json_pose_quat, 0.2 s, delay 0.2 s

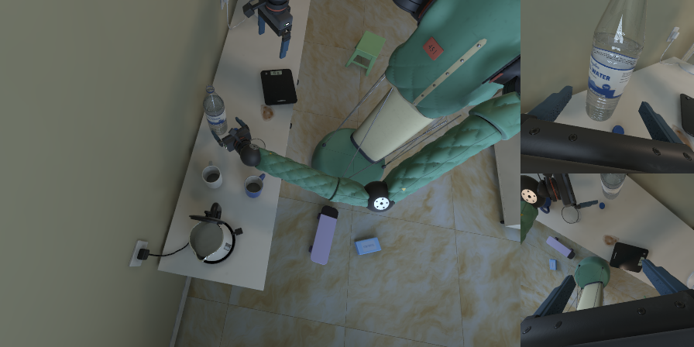R 595 -365 465, 0 0 -100, 0 -100 0, 110. L 815 -351 142, 0 -94 -34, -100 0 0, 110. Camera 1034 151 1099, -22 -24 -95, -82 57 5
{"right": {"position": [0.595, -0.365, 0.465], "rotation": [0.001, -1.000, 0.000, 0.001], "gripper": 0.110}, "left": {"position": [0.815, -0.351, 0.142], "rotation": [0.407, 0.578, -0.579, 0.405], "gripper": 0.110}}

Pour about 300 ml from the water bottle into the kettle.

{"right": {"position": [0.595, -0.366, 0.465]}, "left": {"position": [0.816, -0.416, 0.133], "rotation": [0.406, 0.579, -0.579, 0.406]}}
